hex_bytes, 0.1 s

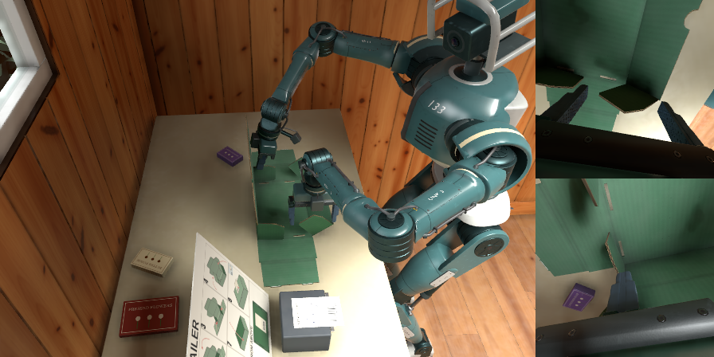R -40 940 1058, -22 98 -2, 10 0 -99, 0. L 109 944 837, 0 100 0, 100 0 8, 106. Base. Camera 1023, -1 69 73, 100 2 0

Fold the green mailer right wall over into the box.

800800800800800800FFF7FE77A7D88008008001B2800800800
